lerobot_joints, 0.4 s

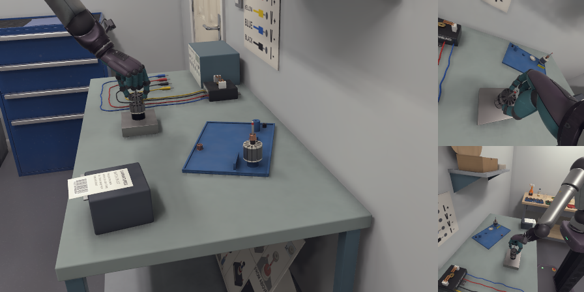R joints -25 36 13 108 -74 41 133, 516 214 104, 9 12 -99, 82 -58 0, 25, tips 15 20 124, 15 74 125, 6 45 62, -10 42 56, -22 42 51. Torso joints 768. Base. Camera 386 -955 469, 27 86 -42, 95 -32 -4
{"j1.pos": -25.4, "j2.pos": 36.3, "j3.pos": 12.9, "j4.pos": 107.6, "j5.pos": -74.0, "j6.pos": 41.2, "j7.pos": 133.5, "grip.pos": 26, "thumb_x.pos": 14.7, "thumb_y.pos": 19.9, "thumb_z.pos": 124.1, "index_x.pos": 15.0, "index_y.pos": 74.0, "index_z.pos": 125.4, "middle_x.pos": 6.4, "middle_y.pos": 45.0, "middle_z.pos": 62.3, "ring_x.pos": -9.8, "ring_y.pos": 42.4, "ring_z.pos": 56.1, "little_x.pos": -22.1, "little_y.pos": 41.6, "little_z.pos": 50.6, "t1.pos": 767.6, "forward.pos": 0.0, "left.pos": 0.0, "turn_left.pos": 0.0}

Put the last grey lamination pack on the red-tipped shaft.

{"j1.pos": -26.4, "j2.pos": 38.2, "j3.pos": 11.8, "j4.pos": 107.7, "j5.pos": -76.3, "j6.pos": 40.2, "j7.pos": 136.6, "grip.pos": 25, "thumb_x.pos": 14.7, "thumb_y.pos": 18.9, "thumb_z.pos": 124.1, "index_x.pos": 14.9, "index_y.pos": 75.1, "index_z.pos": 125.4, "middle_x.pos": 6.4, "middle_y.pos": 44.2, "middle_z.pos": 62.9, "ring_x.pos": -9.9, "ring_y.pos": 42.6, "ring_z.pos": 56.0, "little_x.pos": -21.8, "little_y.pos": 41.7, "little_z.pos": 50.5, "t1.pos": 767.6, "forward.pos": 0.0, "left.pos": -0.1, "turn_left.pos": 0.0}
